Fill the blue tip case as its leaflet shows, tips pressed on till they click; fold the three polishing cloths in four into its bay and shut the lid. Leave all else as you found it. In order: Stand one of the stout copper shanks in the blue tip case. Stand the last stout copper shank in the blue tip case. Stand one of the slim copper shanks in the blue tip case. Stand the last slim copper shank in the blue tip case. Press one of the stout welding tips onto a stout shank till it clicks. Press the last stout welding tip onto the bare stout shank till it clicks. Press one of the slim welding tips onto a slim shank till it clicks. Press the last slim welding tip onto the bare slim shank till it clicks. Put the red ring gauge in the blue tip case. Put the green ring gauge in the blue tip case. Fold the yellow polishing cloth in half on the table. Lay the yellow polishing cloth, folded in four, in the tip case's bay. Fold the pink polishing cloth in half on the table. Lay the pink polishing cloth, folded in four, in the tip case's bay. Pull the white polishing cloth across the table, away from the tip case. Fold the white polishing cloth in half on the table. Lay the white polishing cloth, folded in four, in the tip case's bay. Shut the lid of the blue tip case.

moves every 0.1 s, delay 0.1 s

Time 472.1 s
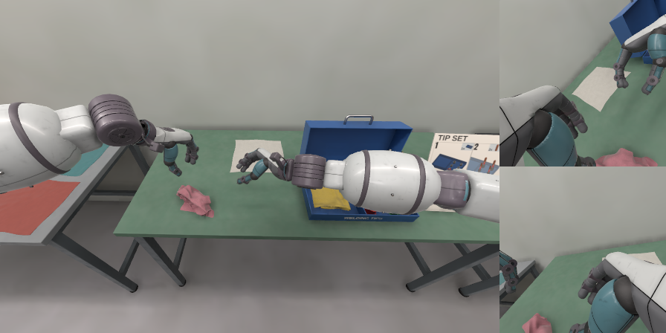C543 R493620367423564500500500600045t521525653i530591655m506591654e639570296 L446610363499600500455500411042t521474653i530411654m506411654e342552271 E500544

R507498500e505493498 L506536492500511499500e499508497
R507499500 L506536491500509500500
R507499500 L506535491500508500500
R507499500 L507536491500507500500
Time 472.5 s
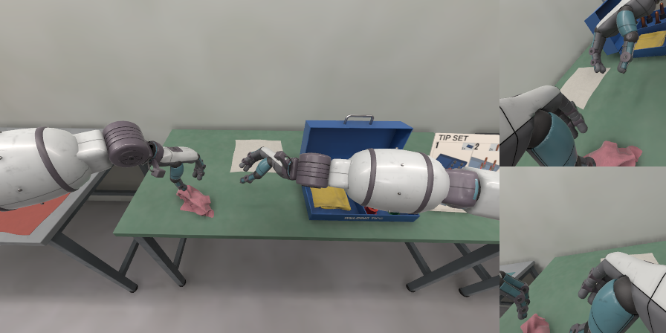C543 R495618367423564500500500600045t521525653i530591655m506591654e641567294 L449625359499600500442500419042t521473653i530411654m506411654e342556270 E500544

R506499500 L507536490500506500500
R505499500 L507533491500505500500
R505499500 L506529492500504499500
R504499500 L504521494500503499500e502505501
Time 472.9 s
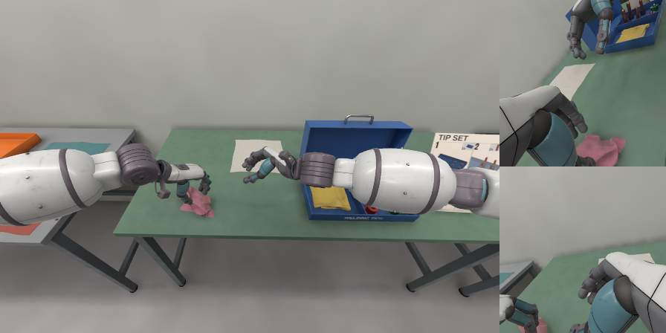C543 R498618367423564500500500600045t521525653i530591655m506591654e643566292 L452641355500600500435500424042t521473653i530411654m506411654e343563271 E500544

R503499500 L503514496500502500500
L502506498
hold
hold
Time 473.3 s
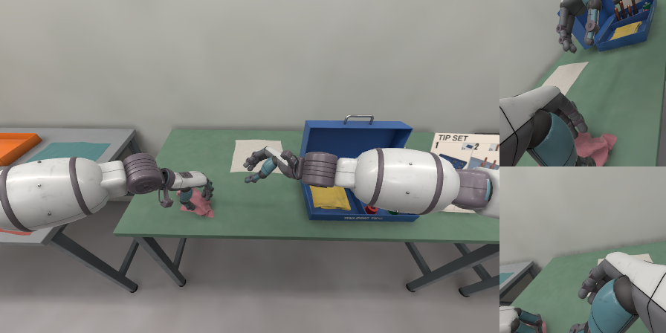C543 R499618367423564500500500600045t521525653i530591655m506591654e643566292 L453645354500600500433500426042t521473653i530411654m506411654e343564271 E500544

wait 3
L499501500
L499503500
L500505500
L500506500
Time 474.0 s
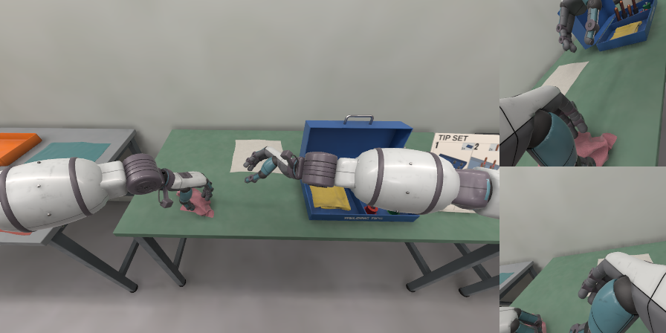C543 R499618367423564500500500600045t521525653i530591655m506591654e643566292 L452645354500600500433500426042t521473653i530411654m506411654e343564271 E500544

L500506500
L500506500
L500506500
L500506500
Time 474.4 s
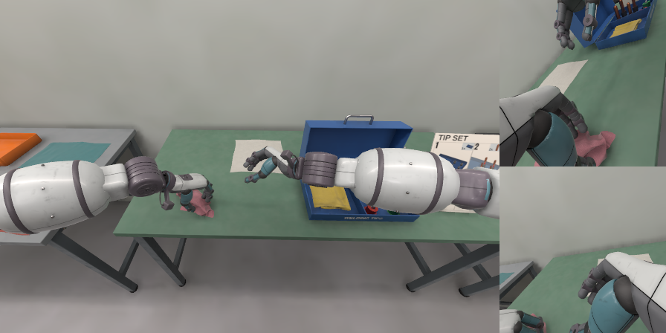C543 R499618367423564500500500600045t521525653i530591655m506591654e643566292 L452648354500600500433500426042t521473653i530411654m506411654e344565271 E500544

L500506500
L500506500
L500506500
L500505500
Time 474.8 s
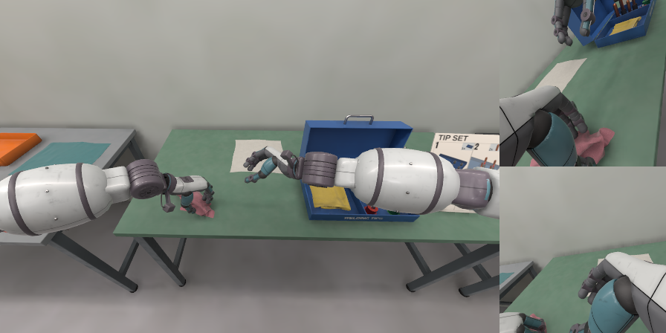C543 R499618367423564500500500600045t521525653i530591655m506591654e643566292 L452650354500600500433500426042t521473653i530411654m506411654e344566271 E500544

L500505500
L500506500
L500506500
L500506500
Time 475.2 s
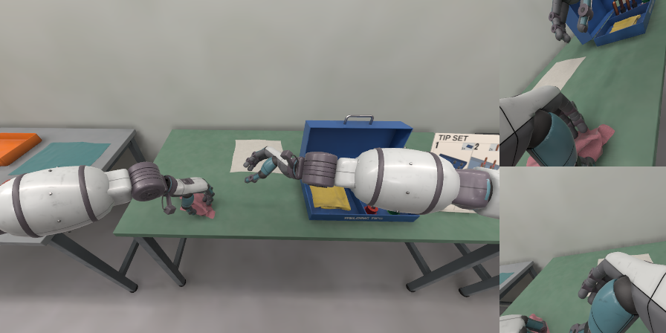C543 R499618367423564500500500600045t521525653i530591655m506591654e643566292 L452652354500600500433500426042t521473653i530411654m506411654e344567271 E500544

L500505500
L500505500
hold
hold
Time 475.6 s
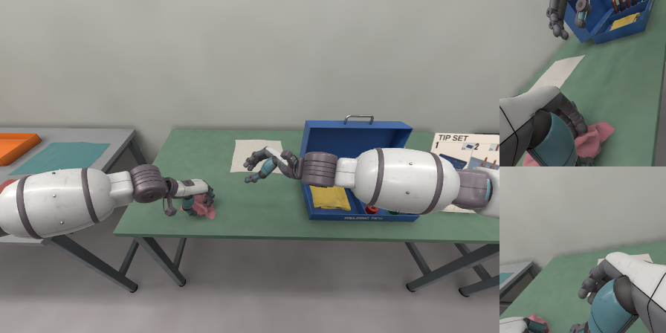C543 R499618367423564500500500600045t521525653i530591655m506591654e643566292 L452655354500600500433500426042t521473653i530411654m506411654e345568272 E500544

hold
Lt500497500i500502500m500503500
Lt500496500i500503500m500505500
hold
Lt500497500i500503500m500505500
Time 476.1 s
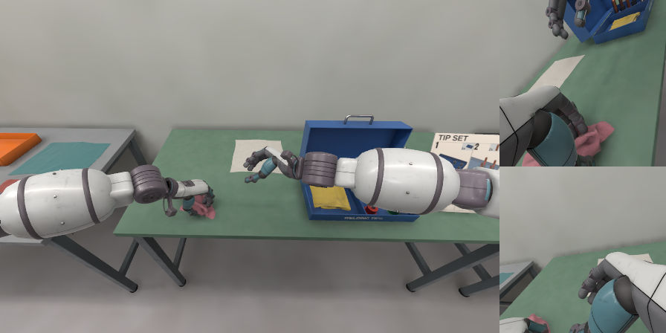C543 R499618367423564500500500600045t521525653i530591655m506591654e643566292 L452655354500600500433500426036t521471653i530413654m506414654e345568272 E500544

Lt500497500i500503500m500505500
Li500503500m500505500
Lt500497500i500503500m500505500
Lt500497500i500503500m500505500
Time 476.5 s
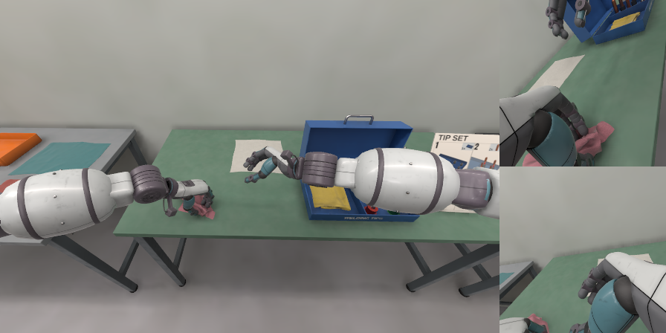C543 R499618367423564500500500600045t521525653i530591655m506591654e643566292 L452655354500600500433500426029t522468653i530417654m506420654e345568272 E500544

Lt500497500i500503500m500505500
Lt500497500i500503500m500505500
Lt500496500i500503500m500505500
Li500503500m500505500
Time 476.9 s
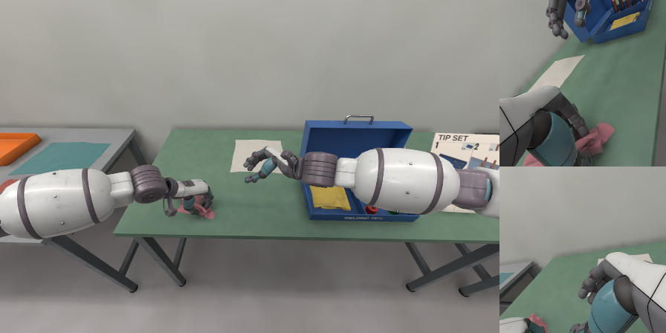C543 R499618367423564500500500600045t521525653i530591655m506591654e643566292 L452655354500600500433500426021t522464653i530421654m506426654e345568272 E500544

Lt500496500i500503500m500505500
Lt500496500i500503500m500505500
Lt500496500i500503500m500505500
Lt499496500i500503500m500505500
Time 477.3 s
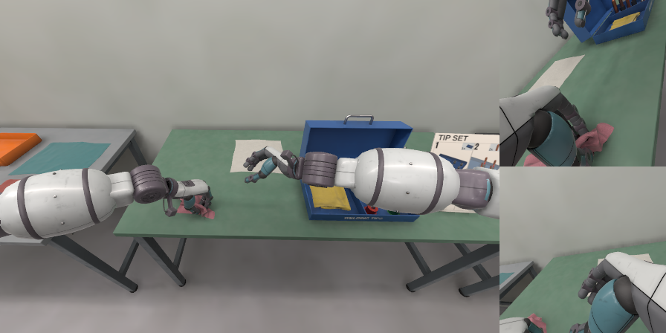C543 R499618367423564500500500600045t521525653i530591655m506591654e643566292 L452655354500600500433500426010t522459653i530425654m506433655e345568272 E500544

Lt499496500i500503500m500505499
Lt500496500i500504500m500505499
Lt500495500m500504500
Lt500495500i500504500
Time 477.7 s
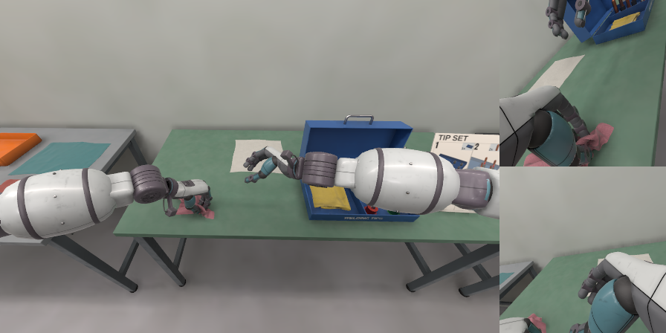C543 R499618367423564500500500600045t521525653i530591655m506591654e643566292 L452655354500600500433500426003t521456653i530428654m506437654e345568272 E500544

Lt500495500i500504500
Lt500494499i500504500
Lt500493499i500505500
Lt500493499i500505500
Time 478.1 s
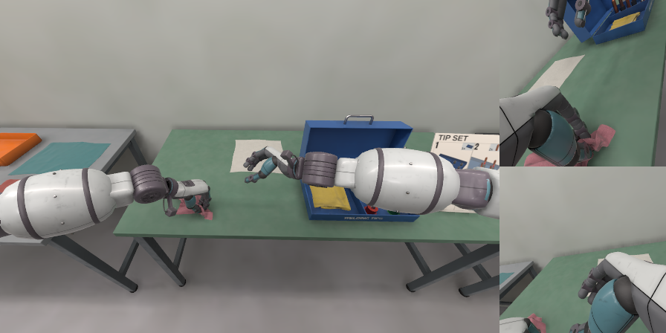C543 R499618367423564500500500600045t521525653i530591655m506591654e643566292 L452655354500600500433500426000t522453654i530432655m506438656e345568272 E500544

Lt500498500i500506500
Lt500496499i500506499
Lt500487496i500508497m500505497
Lt502477492i499513494m501508496
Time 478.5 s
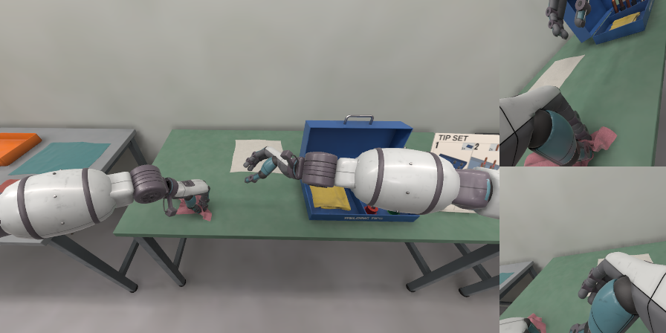C543 R499618367423564500500500600045t521525653i530591655m506591654e643566292 L452655354500600500433500426000t522454655i530435656m506438655e345568272 E500544

Lt503470489i499517492m501510495
hold
hold
hold
hold
Lt502473489
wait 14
L500498501
L499496501
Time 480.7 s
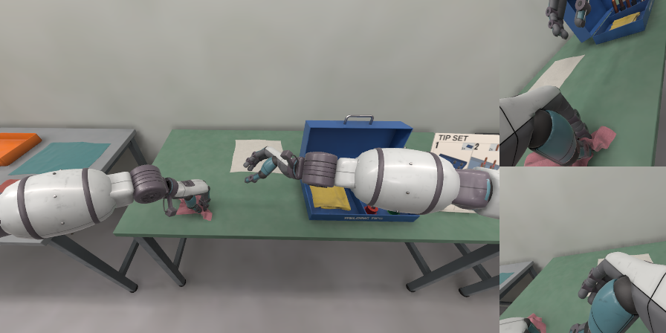C543 R499618367423564500500500600045t521525653i530591655m506591654e643566292 L452655354500600500433500426000t522451654i530433656m506438655e345568272 E500544

L498491501
L498486502
L497482503
L496481503500499500500e496489498
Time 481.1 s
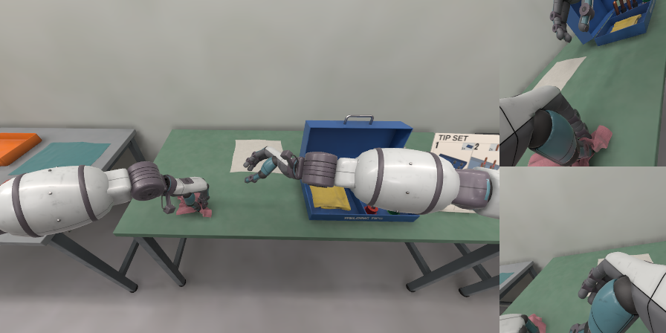C543 R499618367423564500500500600045t521525653i530591655m506591654e643566292 L452651354500600500433500426000t522451654i530433656m506438655e344567271 E500544

L496480503e496488498
L496479503500499500500e497489498
L497479503
L497480502
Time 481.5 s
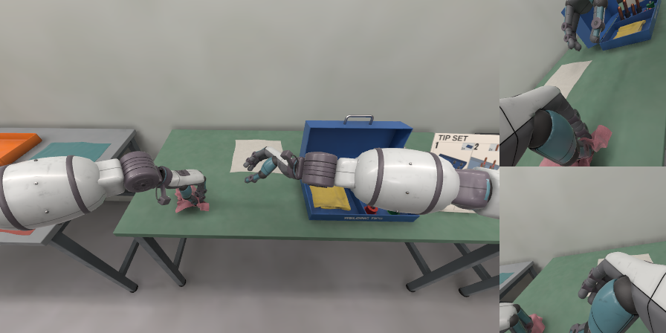C543 R499618367423564500500500600045t521525653i530591655m506591654e643566292 L450643356500600500434500425000t522451654i530433656m506438655e343563270 E500544

L497480503500499500500
L496479504
L496479504500498500500
L496480503500497500500
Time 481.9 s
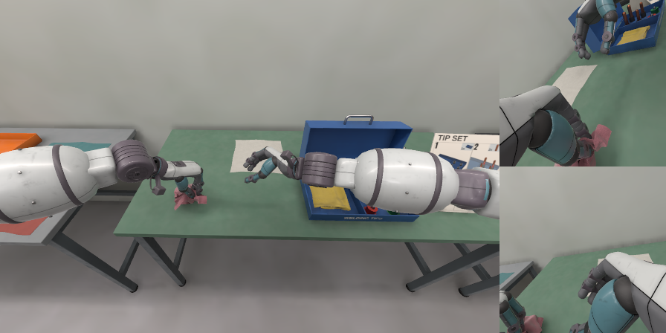C543 R499618368423564500500500600045t521525653i530591655m506591654e643566292 L449633357500600500435500424000t522451654i530433656m506438655e341559269 E500544

L496480504500497500500
L496479504500496500500
L497480505499495500500
L497480505499495500500
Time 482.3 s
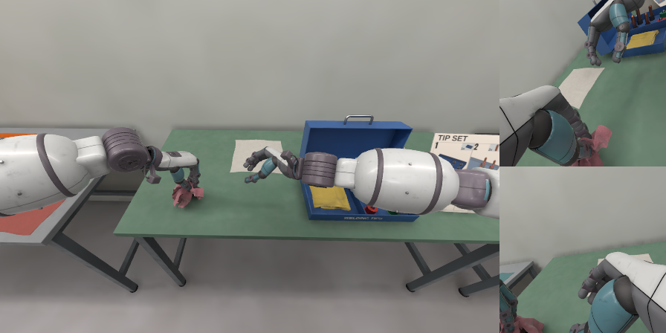C543 R499618368423564500500500600045t521525653i530591655m506591654e643566292 L447626359500600501439501421000t522451654i530433656m506438655e341557268 E500544

L496480506500495500500e499490501
L496480505500495500500
L496480505500495500500
L496479505500495500500
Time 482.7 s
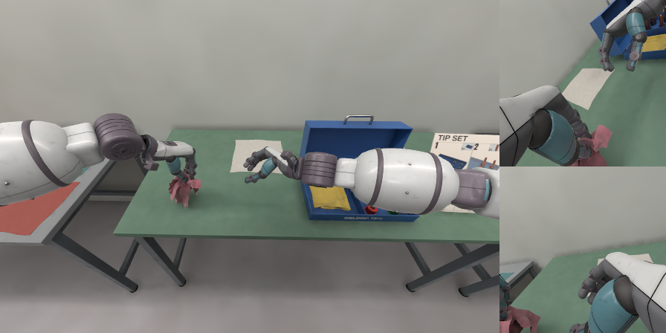C543 R499618368423564500500500600045t521525653i530591655m506591654e643566292 L445617361500600500445500417000t522451654i530433656m506438655e340553269 E500544

L496479505500495500500
L496480505500495500500
L496480505500495500500
L497480505500495500500
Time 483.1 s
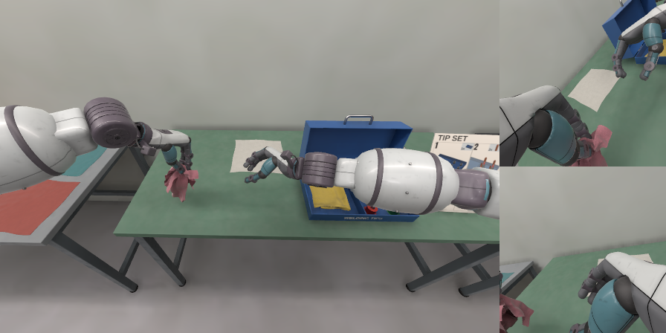C543 R499618368423564500500500600045t521525653i530591655m506591654e643566292 L444609363500600500451500413000t522451654i530433656m506438655e340551269 E500544

L497480505500495501500
L496480505500495501500
L496480505500495500500
L496480505500495500500e500491502
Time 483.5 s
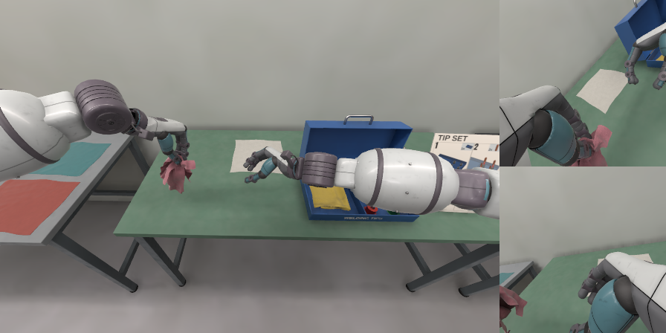C543 R499618368423564500500500600045t521525653i530591655m506591654e643566292 L442600365500600500458500409000t522451654i530433656m506438655e341549270 E500544

L497482504500496500500
L498484503500496500500
L498489503500497500500
L499493502
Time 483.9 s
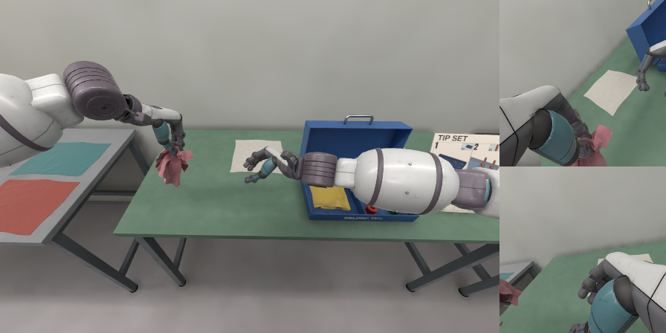C543 R499618368423564500500500600045t521525653i530591655m506591654e643566292 L441592367500600500464500407000t522451654i531433656m506438655e341546271 E500544

L499497501
hold
hold
hold
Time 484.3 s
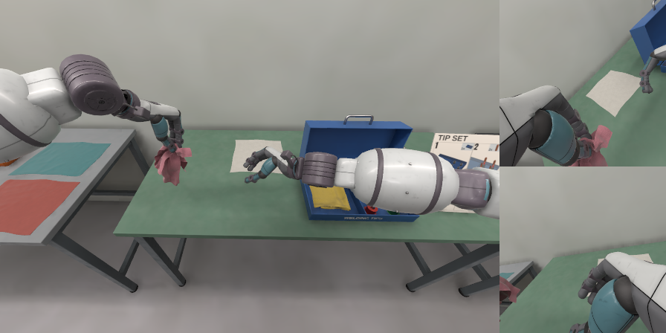C543 R499618367423564500500500600045t521525653i530591655m506591654e643566292 L440590367500600500465500406000t522451654i531433656m506438655e341545271 E500544

hold
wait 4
R497500499t500504500i500496500m500498500
R494500499i500495500m500495500
R488500499t500504500
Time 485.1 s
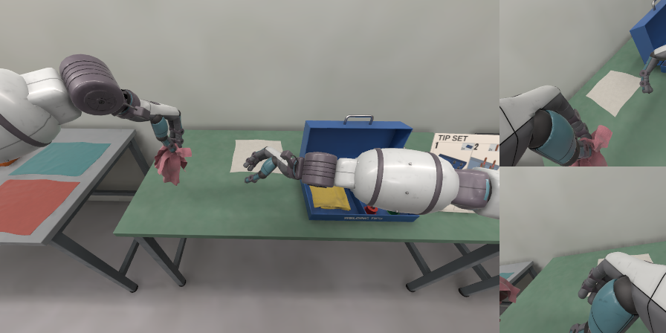C543 R498618367423564500500500600044t521526653i530590655m506591654e643566292 L440590367500600500465500406000t522451654i531433656m506438655e341545271 E500544

R483499498500500499500t500506499i500496499m500499500
R478499497t500501500i500499500m500499500
R475499497500501498500
R473500497i500501500e481504519
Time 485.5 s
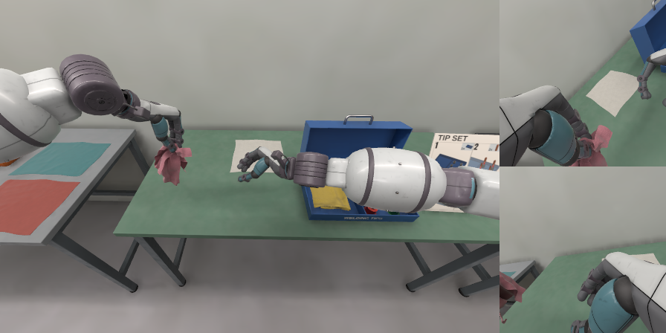C543 R492618367424565500500500600034t521532653i530585654m506587654e639568296 L440590367500600500465500406000t522451654i531433656m506438655e341545271 E500544

R474499497500500498500e481502519
R474499498e481504517
R474499497500500499500
R474498497500500499500
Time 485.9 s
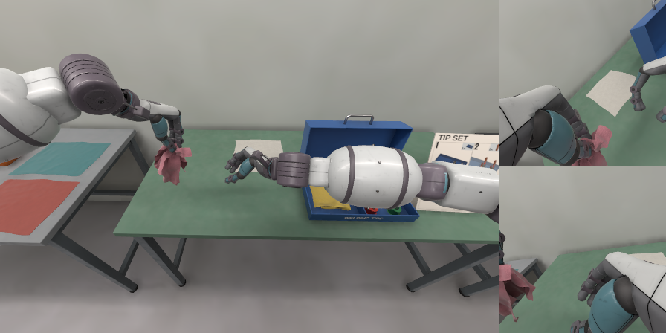C543 R481617365425567500500500600035t521530653i530586654m506586654e631570304 L440590367500600500465500406000t522451654i531433656m506438655e341545271 E500544

R475499497500500498500
R474499497500500498500
R474499497
R474499497500500499500e477502515
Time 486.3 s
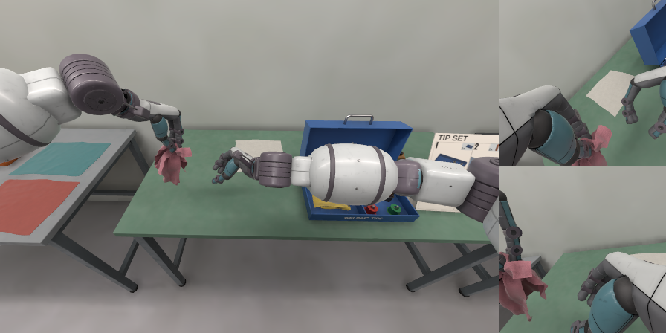C543 R470617364427568500500500600036t521530653i530586654m506586654e622572310 L440590367500600500465500406000t522451654i531433656m506438655e341545271 E500544

R474499497500500498500
R474499497
R474500498
R474502498500500499500
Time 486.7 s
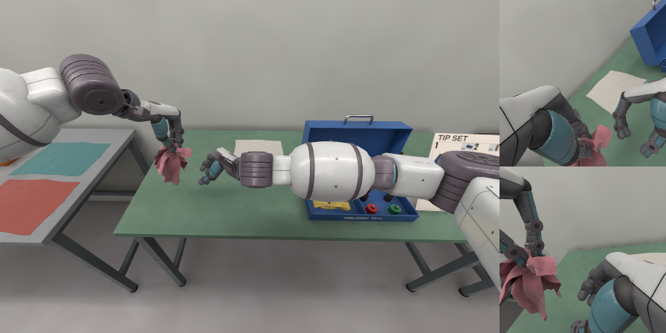C543 R458617362428570500500500600036t521530653i530586654m506586654e609574317 L440590367500600500465500406000t522451654i531433656m506438655e341545271 E500544

R475504499
R475506499
R476506500e476506509
R475507500e476505509
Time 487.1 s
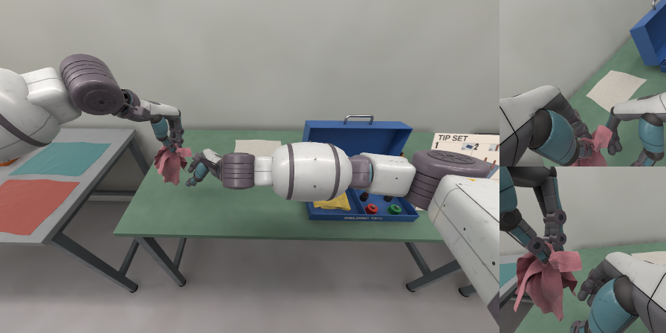C543 R448618362429570499500501600036t521530653i530586654m506586654e602577321 L440590367500600500465500406000t522451654i531433656m506438655e341545271 E500544

R476507501
R478507500
R481505500
R487504499
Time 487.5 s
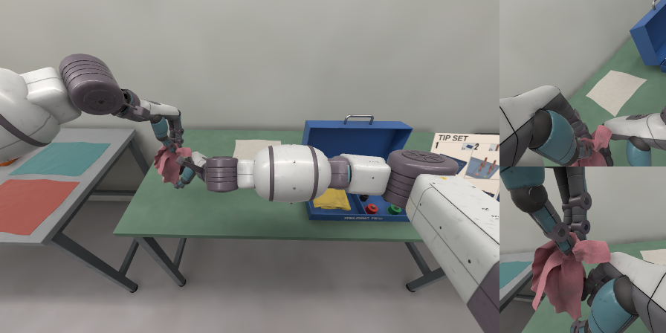C543 R438621362429570499500501600036t521530653i530586654m506586654e592579324 L440590367500600500465500406000t522451654i531433656m506438655e341545271 E500544

R493503500
R497501500
hold
hold
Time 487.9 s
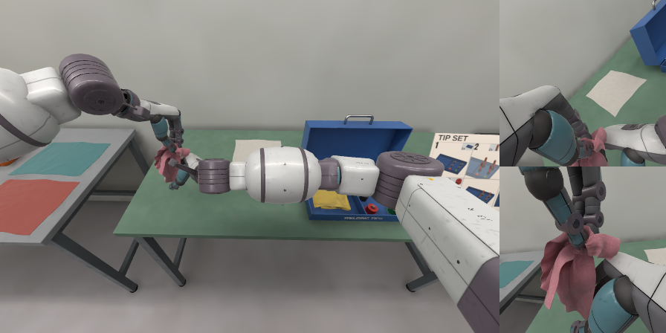C543 R434622362429570500500500600036t521530653i530586654m506586654e588581324 L440590367500600500465500406000t522451654i531433656m506438655e341545271 E500544

hold
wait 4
Rt500503500i500498500m500498500
Rt500506500i500496500m500496500
Ri500496500m500496500
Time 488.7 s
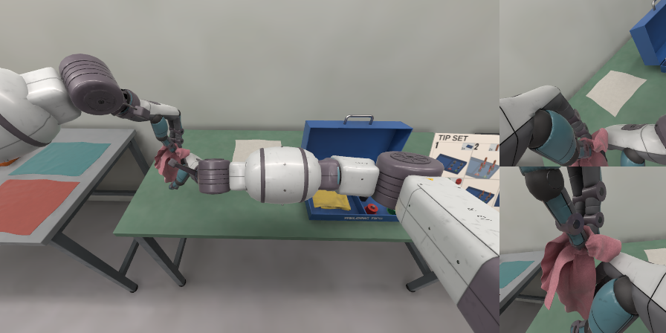C543 R434622362429570500500500600033t521532653i530585654m506585654e588581324 L440590367500600500465500406000t522451654i531433656m506438655e341545271 E500544

Rt500505500i500496500m500496500
Rt500505500i500496500m500496500
Ri500496500m500496500
Rt500505500i500496500m500496500
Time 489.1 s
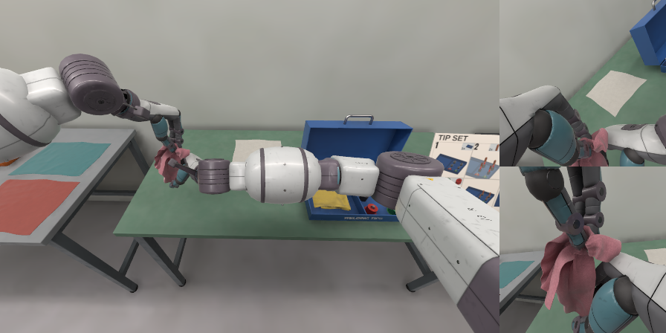C543 R434622362429570500500500600021t521538653i530580654m506580654e588581324 L440590367500600500465500406000t522451654i531433656m506438655e341545271 E500544

Rt500505500i500496500m500496500
Rt500505500i500496500m500495500
Rt500505500i500495500m500495500
Rt500505500i500495500m500495500
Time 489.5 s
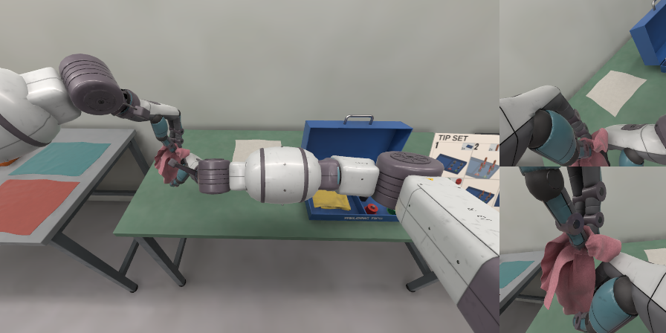C543 R434622362429570500500500600010t522544654i530575655m506575654e588581324 L440590367500600500465500406000t522451654i531433656m506438655e341545271 E500544

Rt500505500i500495500m500495500
Rt500505500i500495500m500495500
Rt500505500i500495500m500495500
Rt500505500i500495500m500495500
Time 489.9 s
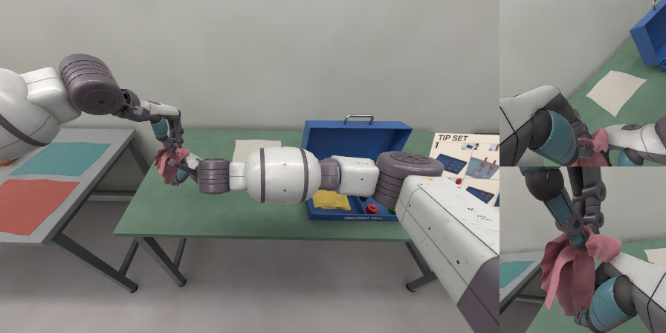C543 R434622362429570500500500600000t522550654i530568655m506568654e588581324 L440590367500600500465500406000t522451654i531433656m506438655e341545271 E500544

Rt500506500i500494500m500495500
Ri500493499m500495500
Rt500507498i500494498m500499499
Rt501517494i499487496m500495498
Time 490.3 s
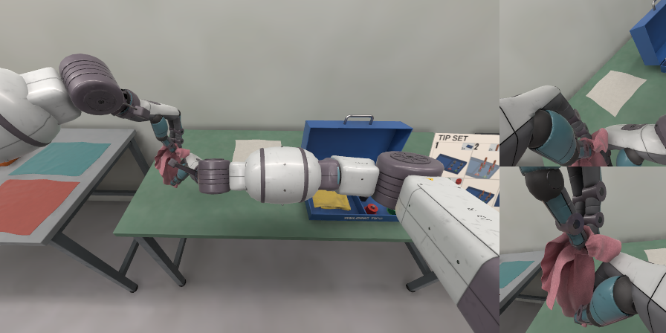C543 R434622362429570500500500600000t521550655i530567656m506563655e588581324 L440590367500600500465500406000t522451654i531433656m506438655e341545271 E500544

Rt502526490i499482493m500492496
Rt503529489i499479492m501491496
hold
hold
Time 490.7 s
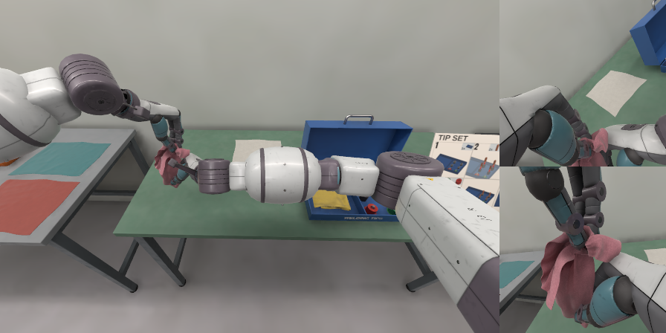C543 R434622362429570500500500600000t522552654i531566656m506561654e588581324 L440590367500600500465500406000t522451654i531433656m506438655e341545271 E500544

hold
hold
hold
hold
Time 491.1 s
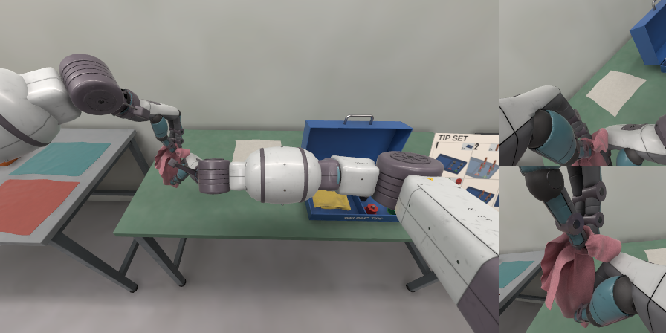C543 R434622362429570500500500600000t522552655i532565656m507561654e588581324 L440590367500600500465500406000t522451654i531433656m506438655e341545271 E500544

hold
hold
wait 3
R501499500
R504499500500501499500
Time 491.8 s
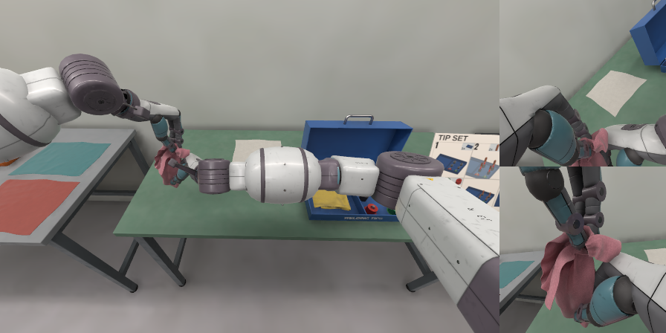C543 R434622362429570500500500600000t522552655i532565656m507561654e588581324 L440590367500600500465500406000t522451654i531433656m506438655e341545271 E500544

R508497500500501498500 L499501500
R511496500500500498500
R514495501500500497500 L498501500500499500500
R516495501500500497500 L498502500
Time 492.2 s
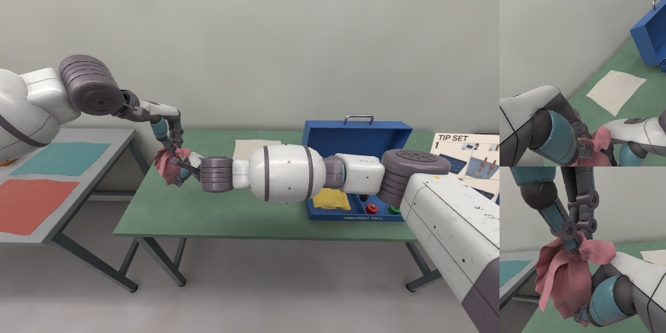C543 R438621362431572500500500600000t522552655i532565656m507561654e590579324 L440590367500600500465500406000t522451654i531433656m506438655e341546271 E500544

R517494501500500497500 L498502500
R517495500500500496500 L498502500
R517494501500500496500 L497501500
R516495500500499497500e512484500 L497502500
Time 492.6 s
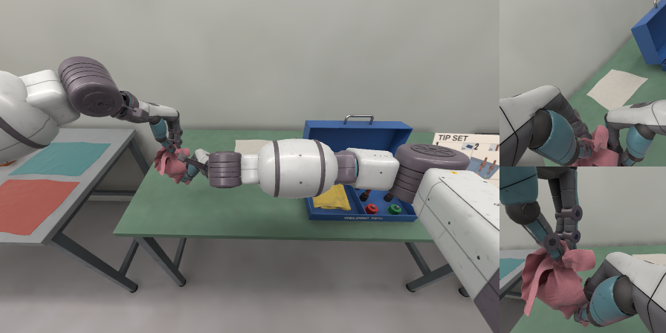C543 R445619362434575501501500600000t522552655i532565656m507561654e595575324 L439591367500600500466500406000t522451654i531433656m506438655e340546270 E500544

R516495501500499497500e512484500 L498502500
R517493502500500496500e511485499 L498502500
R516492501499500496500 L497501500
R515490501500499496500 L497501500
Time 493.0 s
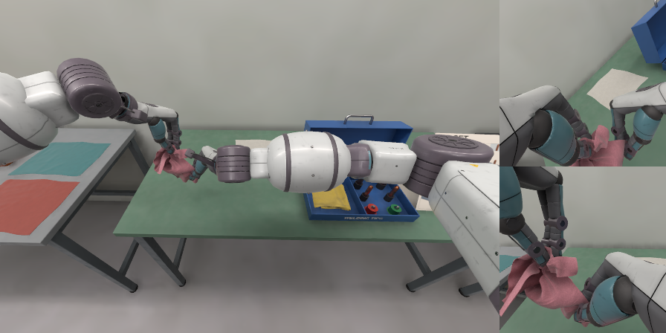C543 R452617363438579501500500600000t522552655i532565656m507561654e600569323 L438592367500600500466500406000t522451654i531433656m506438655e340546269 E500544

R514490502500499495500 L498503500
R513489502500499495500 L498502500
R513488502500498494500 L497502500
R513488502499498494500 L497502500
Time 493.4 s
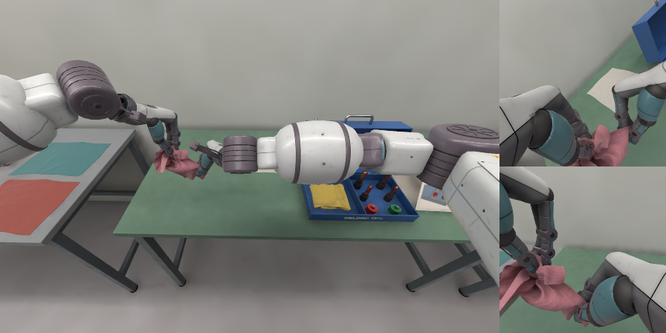C543 R459612364443582500499499600000t522552655i532565656m507561654e604562323 L437593367500600500466500406000t522451654i531433656m506438655e340546269 E500544

R513487502499498495500 L498501500
R512489502500498495500 L498501500
R511490502500499495500 L499501500
R510490502500499496500 L499502500
